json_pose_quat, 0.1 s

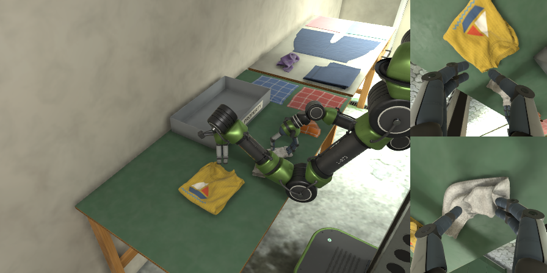R 458 -36 41, 18 16 -97, -74 -63 -24, 60, tips 0 -39 146, 12 38 147, -12 38 146. L 561 295 193, 0 0 -100, 60 -80 0, 34, tips 0 26 146, 12 -25 147, -12 -25 147. Base. Camera 55 1034 1004, 48 -61 -62, -81 -59 -4
{"right": {"position": [0.458, -0.036, 0.041], "rotation": [0.110, -0.900, 0.418, -0.049], "gripper": 0.060, "thumb": [0.000, -0.039, 0.146], "index": [0.012, 0.038, 0.147], "middle": [-0.012, 0.038, 0.146]}, "left": {"position": [0.561, 0.295, 0.193], "rotation": [0.000, -0.948, -0.317, -0.001], "gripper": 0.034, "thumb": [0.000, 0.026, 0.146], "index": [0.012, -0.025, 0.147], "middle": [-0.012, -0.025, 0.147]}, "base": [0.000, 0.000, 0.000]}

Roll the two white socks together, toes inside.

{"right": {"position": [0.450, -0.042, 0.072], "rotation": [0.141, -0.896, 0.416, -0.064], "thumb": [0.000, -0.040, 0.145], "index": [0.012, 0.037, 0.146], "middle": [-0.012, 0.037, 0.147]}, "left": {"position": [0.560, 0.295, 0.193]}}
